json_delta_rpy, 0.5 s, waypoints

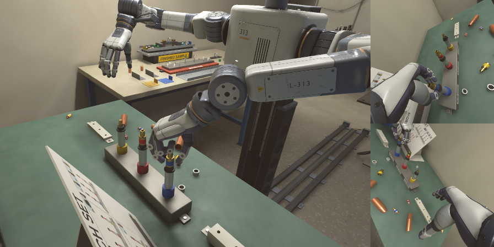R 465 -302 231, 0 0 -100, 86 50 0, 96, tips 15 -12 123, 21 106 124, 4 106 125, -13 107 122, -28 104 102. L 573 126 152, 0 0 -100, -59 81 0, 24, tips 15 -27 124, 24 -66 126, 6 -66 125, -10 -41 62, -21 -39 56. Base. Camera 879 488 502, -60 -64 -48, -75 66 7

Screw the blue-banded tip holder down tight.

{"right": {"position": {"x": -0.2, "y": -0.1, "z": 0.3}, "thumb": {"thumb_x": -0.1, "thumb_y": 0.1, "thumb_z": 0.0}, "index": {"index_x": 0.0, "index_y": -0.1, "index_z": 0.0}, "middle": {"middle_x": 0.0, "middle_y": -0.1, "middle_z": 0.0}, "ring": {"ring_x": 0.0, "ring_y": -0.1, "ring_z": 0.0}, "little": {"little_x": 0.0, "little_y": -0.1, "little_z": 0.1}}, "left": {"position": {"x": -0.5, "y": -0.2, "z": 0.8}, "rotation": {"roll": -0.1, "pitch": 0.0, "yaw": 7.3}, "grip": 0.24, "thumb": {"thumb_x": 0.1, "thumb_y": 0.1, "thumb_z": -0.2}, "index": {"index_x": 0.5, "index_y": -0.6, "index_z": 0.1}, "middle": {"middle_x": 1.0, "middle_y": 1.1, "middle_z": 0.0}, "ring": {"ring_x": 0.1, "ring_y": 0.7, "ring_z": 3.4}, "little": {"little_x": 0.2, "little_y": 1.0, "little_z": 3.0}}, "base": {"forward": -0.1, "left": 0.0, "turn_left": 0.0}}
